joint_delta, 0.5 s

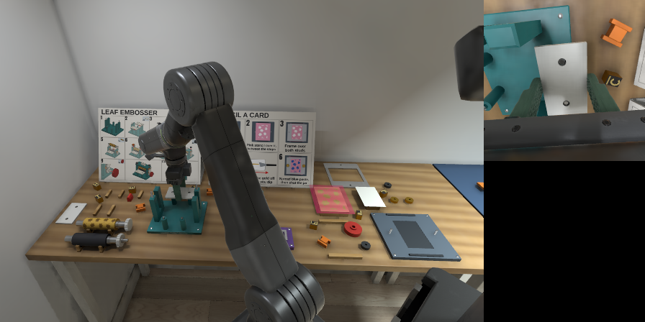R joints 0 42 79 0 60 -47, 595 -62 71, 0 1 -100, 73 -68 -1, 57. Torso joints 438. Base. Camera -102 252 693, 63 -54 -56, -65 -76 0

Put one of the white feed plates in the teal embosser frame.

R500502501499498500515 B500500500
